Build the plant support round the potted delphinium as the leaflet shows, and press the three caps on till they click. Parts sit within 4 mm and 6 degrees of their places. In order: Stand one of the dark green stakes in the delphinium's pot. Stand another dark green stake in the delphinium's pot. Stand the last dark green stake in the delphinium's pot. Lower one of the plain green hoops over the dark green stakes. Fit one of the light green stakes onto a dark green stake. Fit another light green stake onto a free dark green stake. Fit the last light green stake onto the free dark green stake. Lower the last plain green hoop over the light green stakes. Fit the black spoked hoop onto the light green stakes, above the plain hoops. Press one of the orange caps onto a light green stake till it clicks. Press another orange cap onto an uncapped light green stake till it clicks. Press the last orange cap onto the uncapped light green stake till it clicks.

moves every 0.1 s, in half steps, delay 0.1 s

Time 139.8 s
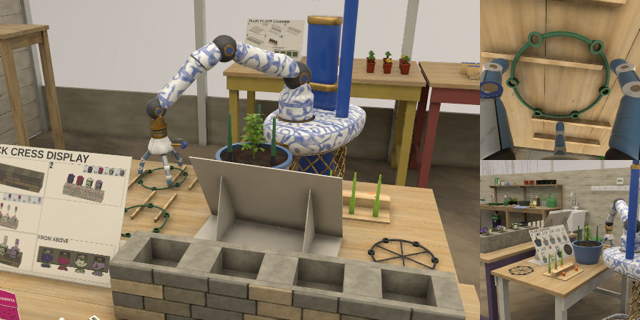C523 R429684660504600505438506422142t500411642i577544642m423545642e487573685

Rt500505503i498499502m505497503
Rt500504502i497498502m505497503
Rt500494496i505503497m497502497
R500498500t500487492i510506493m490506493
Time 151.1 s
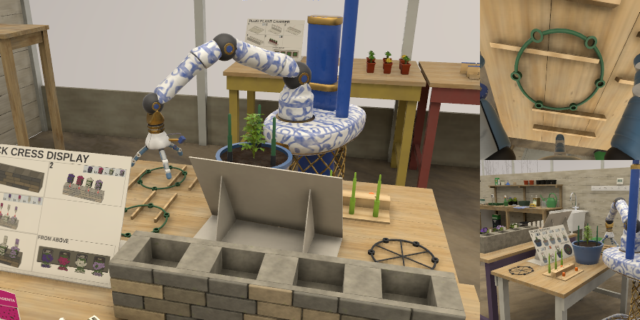C523 R427679660504600505441506419142t500391627i594555629m405555629e487571686

R502520501500498500500
R501526503503498499500t500505504i495497503m505497503
R501526503t500505504i498498501m503498502
R502532501i497497503m503498503
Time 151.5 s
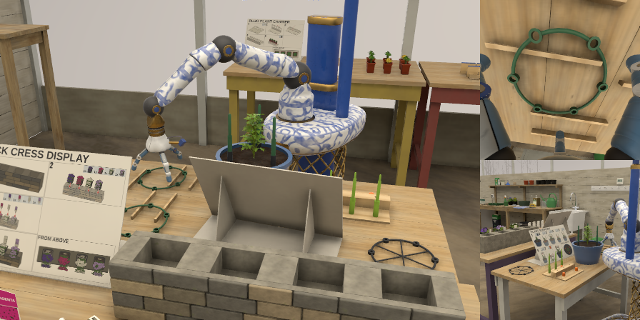C523 R428683660505600506442508419142t500396631i588551634m411551633e486575685

R502536501t500501501i500499500m501499500
R501534503t500501501i501500500
R501526503i501501499
R504516502m501500500
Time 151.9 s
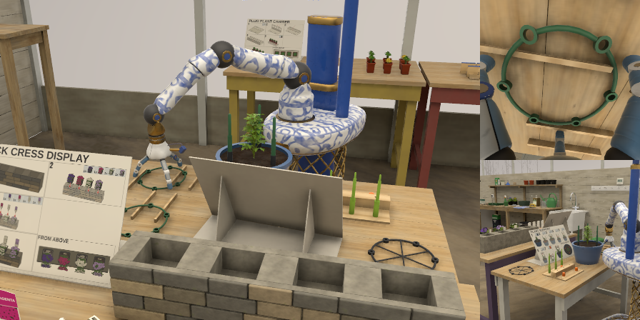C523 R427690661504600506442508419142t500399633i587550634m412550634e484579685

hold
R504504500m501500501
hold
Rt500502502i497499502
R504498500498498499500t500505504i495497504m501500500
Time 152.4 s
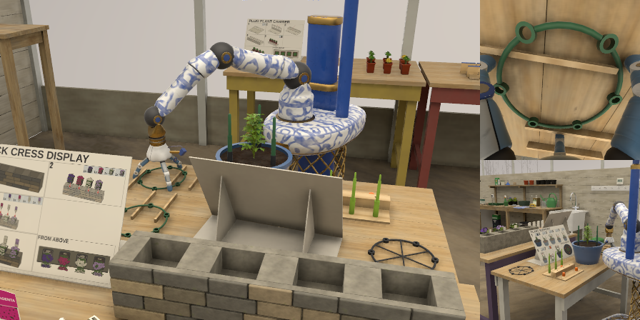C523 R428691661504600506442507419142t500399634i588551634m410551633e484579685

R503492499m501500500
R503492499t500505504
R503496499500500500500t500504503i496497504
Rt500501501i496498504
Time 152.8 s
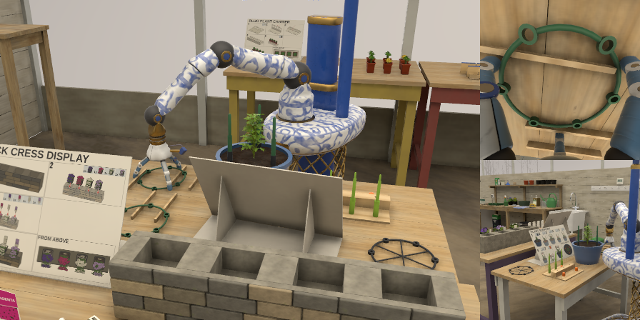C523 R428690661504600505442506418142t500404638i584548637m411551633e484578685

Rt500502501i497498502m504498503
Rt500505502i493496504m508496506
Rt500507503i491495504m511494507
hold
hold
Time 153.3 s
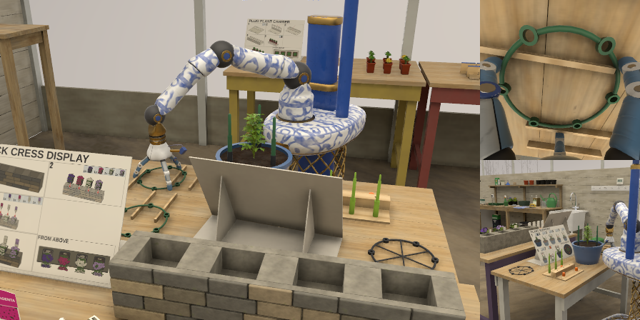C523 R428690661504600505442506419142t500406639i582548638m411550634e484578685

R503498499
R503496499
R503490499i493495504
R502484501
R502480501
R502480501
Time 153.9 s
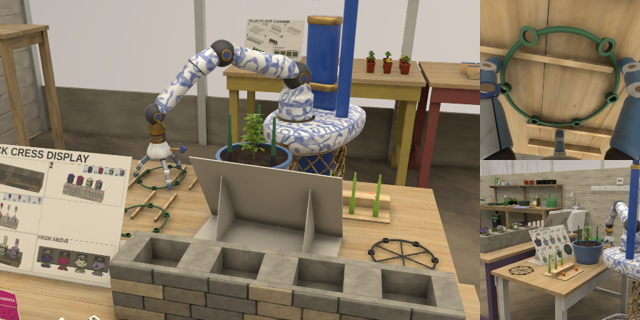C523 R428688661504600505442506419142t500407639i581548638m414549635e485575686

R500486500t500506503i492494505m506498503
Rt500506503i494494504m504498502
R498498499i494494504
Rt500506503m502498501
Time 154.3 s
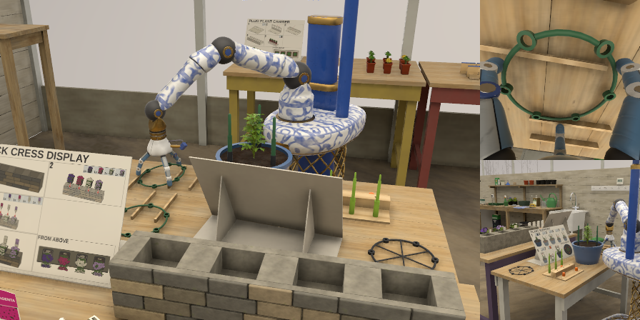C523 R428685661504600505442506419142t500408640i580547639m423544640e486574686

Rt500505502i495495503m501499501
Rt500501501i498499501m500501500
R498498499t500499500i501500500m498501499
R498496499t500499499i501501499m497502498
R500494500t500498498i502501498
R500486500t500498498i502501498m496502498
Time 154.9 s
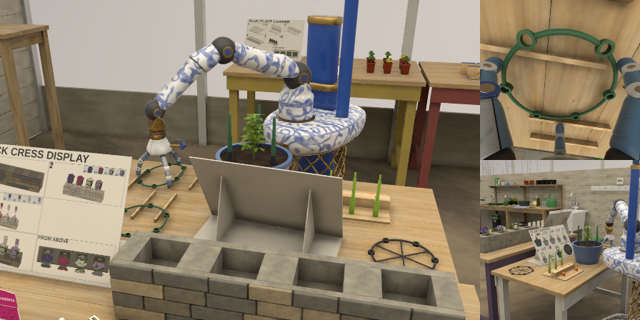C523 R428685660504600505442506419142t500406639i581548638m421546639e486574686

R498480499t500493494i506503496m493504496
R499474497t500487490i512506492m487508492
R499472497t500488491i512506493m488507492
R501480498t500492494i508504494m491505493
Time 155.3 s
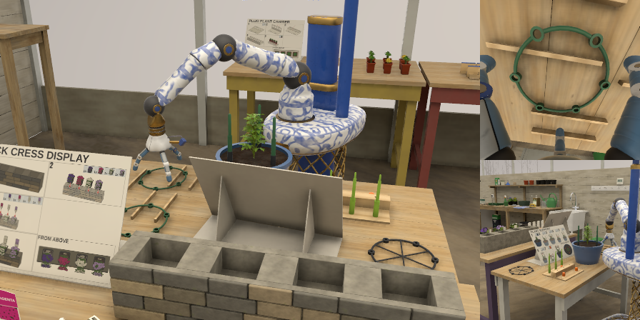C523 R428680660503600505442506418142t500394630i592554631m409553633e487571686

Ri503501497
R500500500
Rm498501498
hold
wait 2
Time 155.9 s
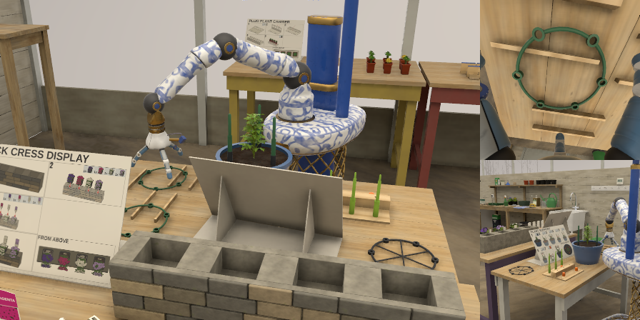C523 R428679660504600505442506418142t500391627i593554630m406554630e487571686

hold
R502500501
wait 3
R500510500500506500500t500505504i495497504m505497504
R503522499503512499500
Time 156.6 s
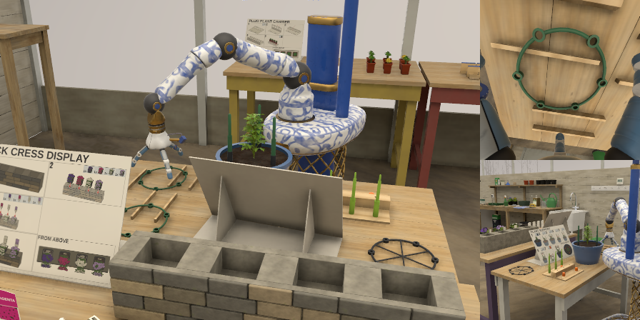C523 R428679660504600505442506419142t500391627i593554630m406554630e487571686

R503528497503514499500i495497503m505497503
R503526497501512498500i500500499m501500500
R503530499500508500500t500504503i497499502m503499502
R502536501t500503502i499500500m501500500
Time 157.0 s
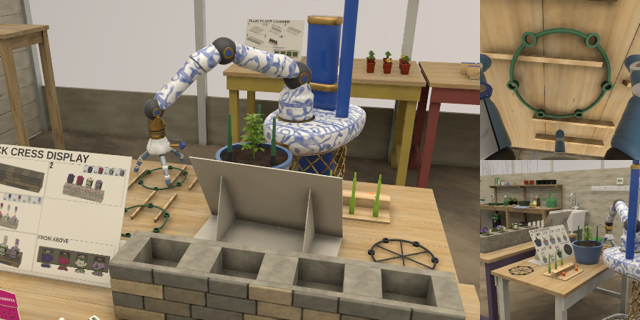C523 R429686660505600506435508425142t500397632i588551634m411551633e486576684

R502534501i497498502m503498502
R503528503t500504502i493496504m507495505
R504518502t500500501i501500499m502499501
Rt500499500i501500500m501499501
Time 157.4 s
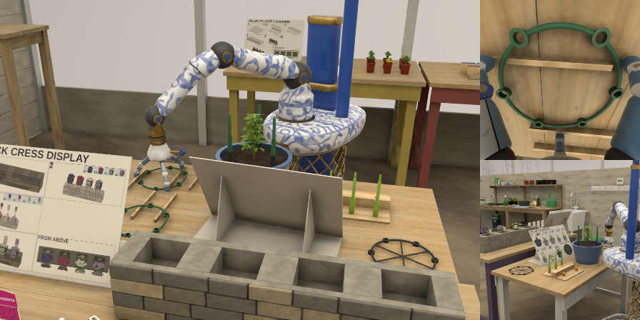C523 R428690660504600506434507425142t500399633i585549636m411552633e485578684

Rt500503502i496498503m505497504
Rt500505502i494496504m507496505
hold
R504498500497500501500
R505490498495500502500
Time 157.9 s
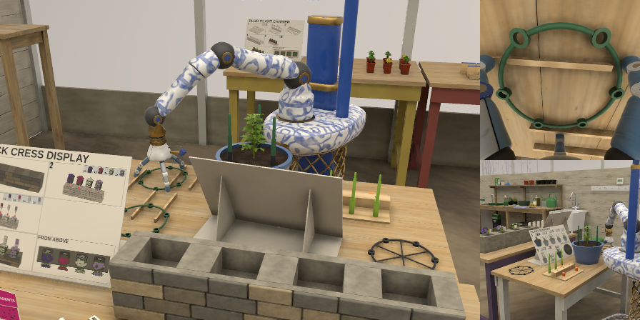C523 R428690660504600506434507425142t500399633i585549636m410552632e485579684

R503490497
Rt500502502
R503498499i498499501m507496505
Ri499500501
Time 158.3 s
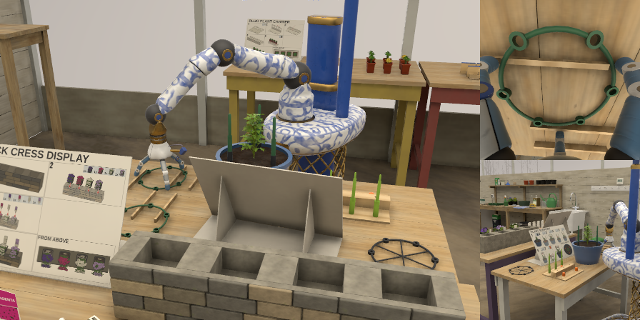C523 R428689660503600504434505425142t500402635i580546639m411551633e485576685

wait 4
R503498499
R503496499
R503492499t500502501i498499501m508496505
R503486499m508496505
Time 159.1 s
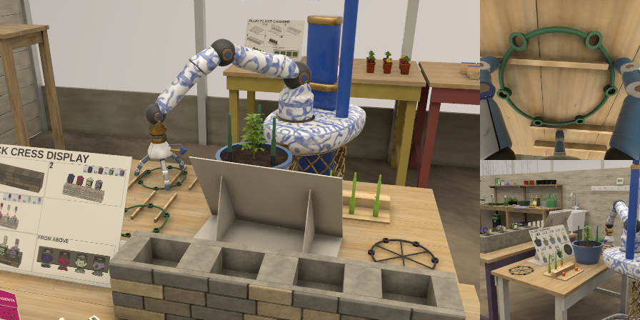C523 R428688660503600504434505425142t500403636i579546640m411551634e485575685

R502482501t500502502m508496505
R502480501t500503502i497498502m507496504
R500486500t500504503i495497503m506497504
R500494500t500505503i494497504m506497504
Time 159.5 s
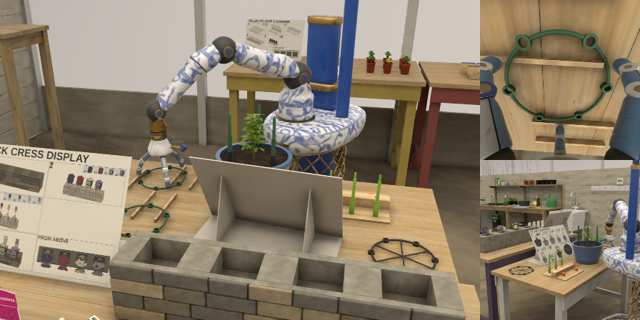C523 R429685660503600504434505425142t500405637i578545640m419547639e486573685

Rt500500502i503502500m499501501
Rt500500502i501501501m499500501
Rt500502502i500500501m500500501
Rt500506504i496498503m503498503
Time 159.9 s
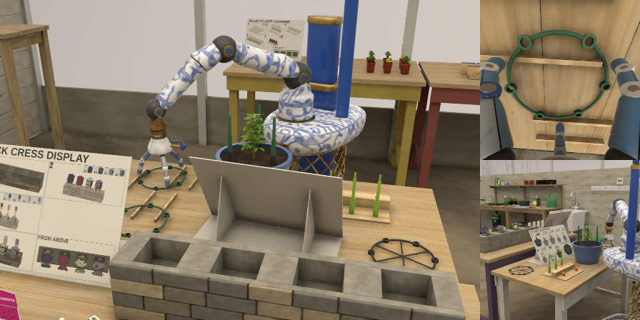C523 R429685660503600504434505425142t500408641i576544643m421545641e486573685

Rt500507504i496498503m504498503
Rt500497498i506503496m497502498
R500498500t500489492i511506491m491505493
R500496500t500483487i517509487m486508488
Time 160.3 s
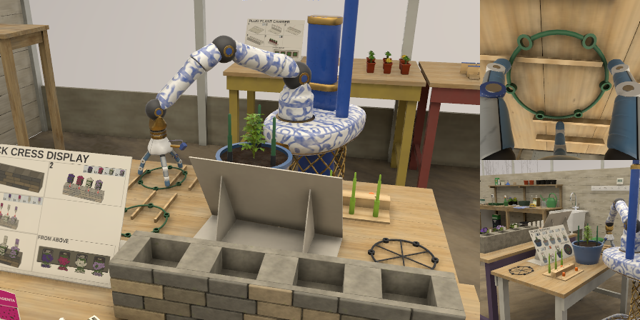C523 R429684660503600504434505425142t500408641i578545642m421546641e486573685

R500496500t500483486i517510486m484509487
R500494500i513507491
R500488500i507504495
R500482500
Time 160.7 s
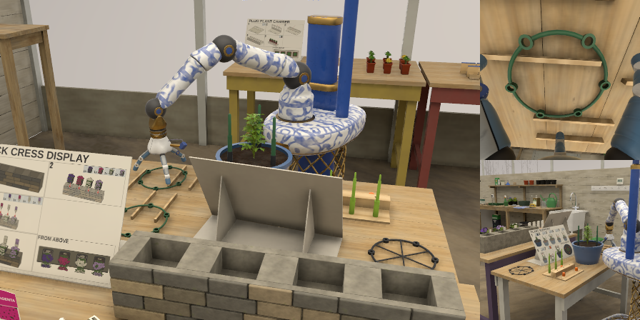C523 R429683660503600504434505425142t500392627i596555629m407554631e487572685

R498478499
R498478499
R498486499
R500494500
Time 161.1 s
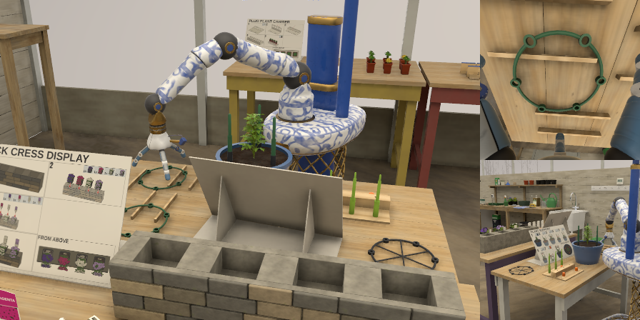C523 R428679660503600504434505425142t500391627i596555629m407554630e488570686

hold
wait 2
R499510502501498498500t500504503i496498502m503498502
R499520502503498497500t500505504i495497503m505497503
R498526504t500505505i496498503m505497503
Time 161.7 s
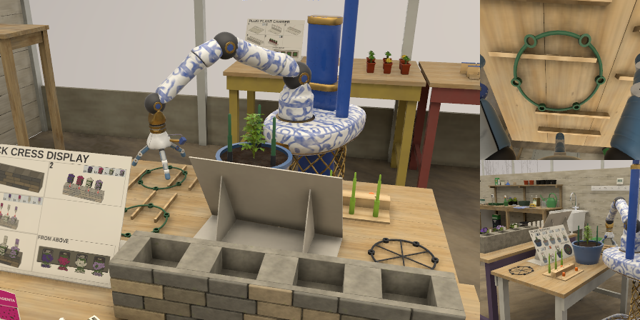C523 R428680660504600504435505424142t500392628i595554629m407553631e487571686

R498528504503500499500t500502502i498499501m501500500
R498532504t500503502i496498503m504498503
R501536503t500503502i498499501m500500501
R502532501i498499501m503498502
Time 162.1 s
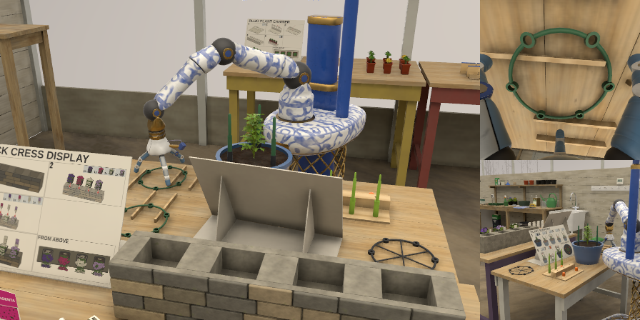C523 R428687660505600506435508424142t500398632i589551634m413550634e485577684

R502526501t500504503i496498503m507496504
R502516501i495497504m509495506
Rt500499500i500500499m501499501
R504508500499498497500i501501499
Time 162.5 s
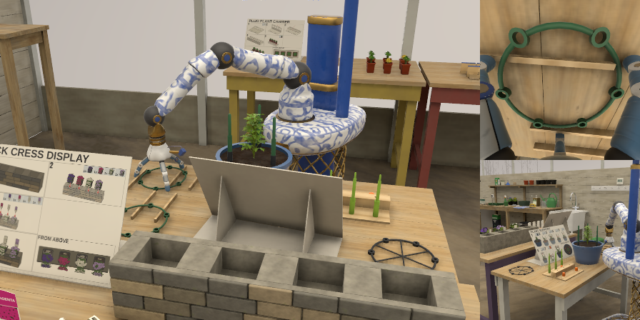C523 R428690661504600506435508424142t500399634i586550635m412551634e485579684

Ri502501498m501499501
Rt500501501m503499502
R504504500t500504503i497498502m501500500
R504496500497500501500t500507505i495497504
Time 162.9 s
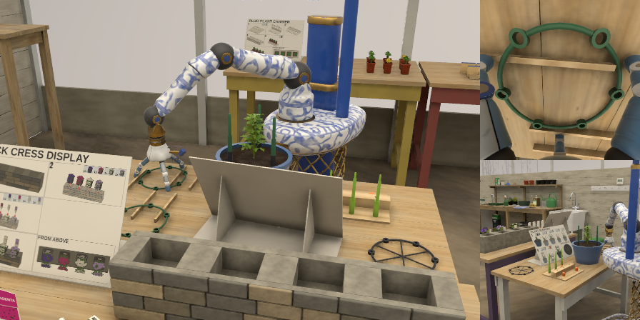C523 R428691661505600506435508424142t500398633i587550634m410551633e484579684

R504490500495498502500
R503492499t500506504
Rt500506504i497498503
Rt500505504i497498503m500501500
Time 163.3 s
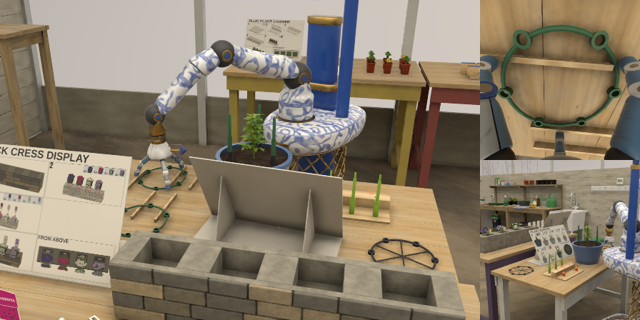C523 R428689661504600505436506423142t500402636i583548638m411551633e485577685

R503498499t500505504i497498503
Rt500506504i501500500
Rt500508505
R501502498
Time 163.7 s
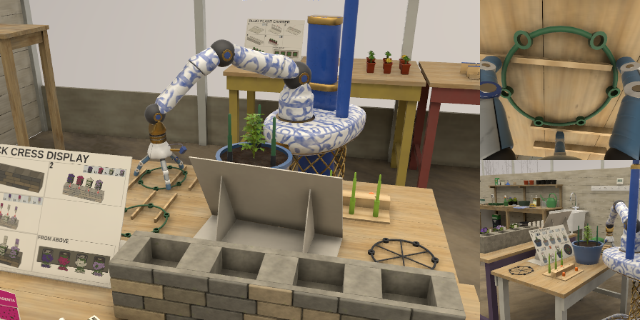C523 R429689661505600505436507423142t500405639i583547639m410552632e485577685

Rt500508504
R501502498t500508504
R499498497
R499494497t500506503
R501490498t500505503
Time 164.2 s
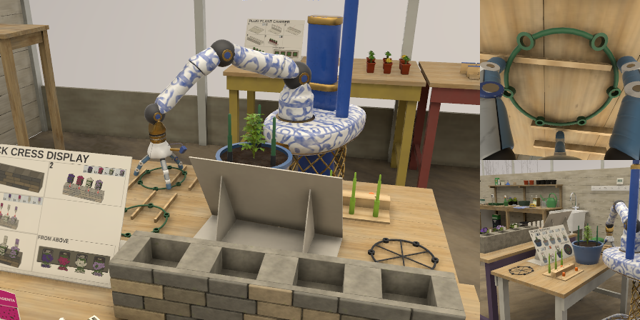C523 R428688661505600505436507423142t500409641i583547639m410552633e485577685

R500482500
R500478500t500502501m500500499
Rt500502501
R500494500m499500500
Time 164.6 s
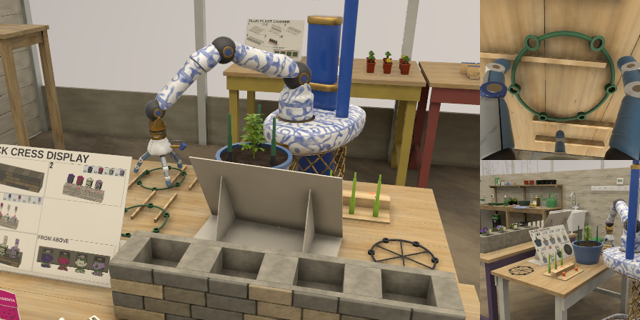C523 R428685660504600504436506423142t500413644i583547639m411552633e486574685

Rm498501499
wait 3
Rt500499499i494497503m502499502
Rt500496498i497499502m500500499
Rt500501500i494497504m504498502
Rt500501501
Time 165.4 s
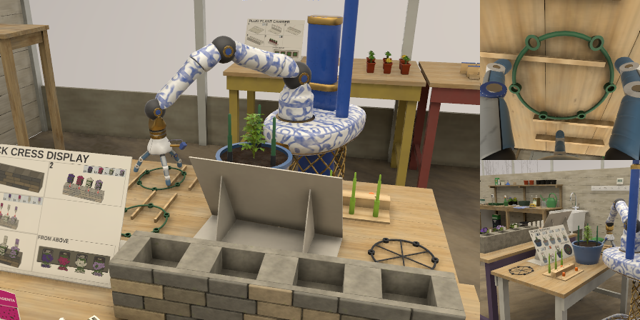C523 R428685661504600504436506423142t500413643i580546640m411552633e486573686

Rt500489492i506504494m503498502
Rt500482487i513508490m496502498
R500498500500502500500t500479484i518510487m491505494
R500496500
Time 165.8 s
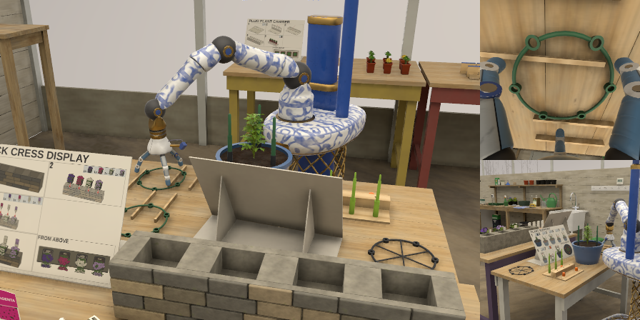C523 R428685661504600504436506423142t500400635i586550636m411551634e486573686

R500492500t500494495
R498486499
R498480499
R498476499
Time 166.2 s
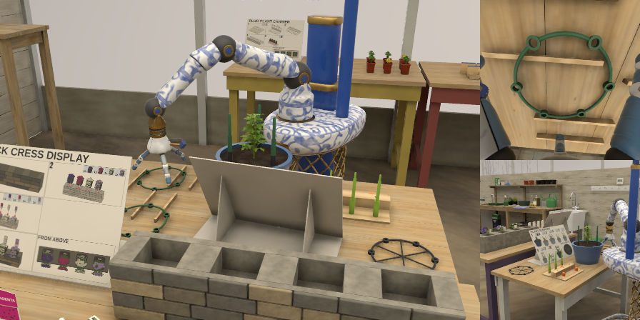C523 R428682660504600504435506424142t500391627i596555629m405555629e486572686

R498476499
hold
hold
hold
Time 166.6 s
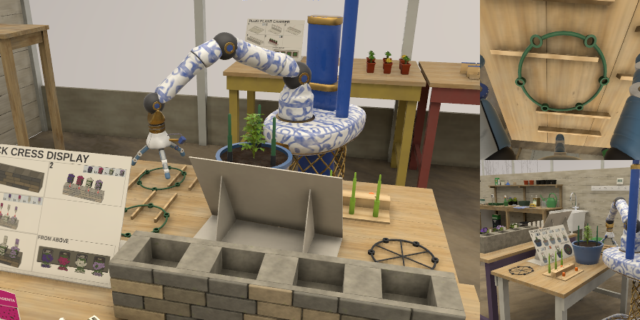C523 R428679660504600504435506424142t500391627i596555629m405555629e487571686

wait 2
R503498510
R508496523
R513494542
R518496557
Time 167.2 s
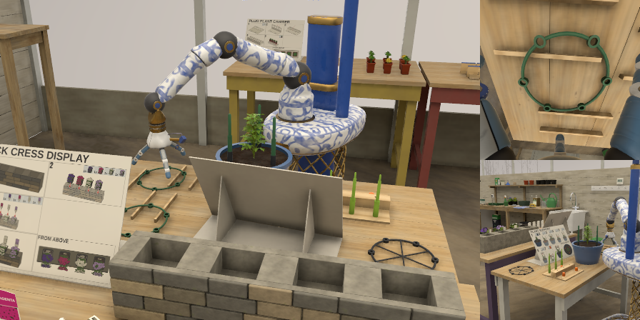C523 R429679662504600504435506424142t500391627i596555629m405555629e487569687

R520498567
R520502567
R516506556
R513514542
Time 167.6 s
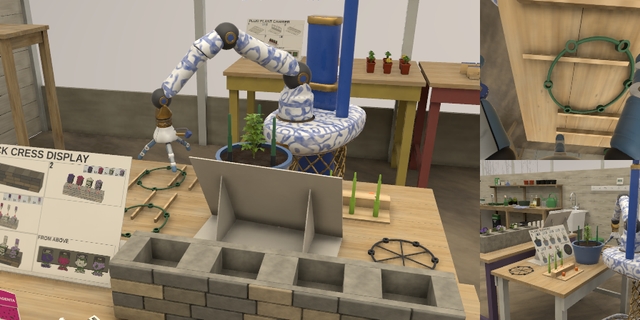C523 R433678675504600504435505424142t500391627i596555629m405555629e489562694

R507542525
R503566510
R501560503
R502534501
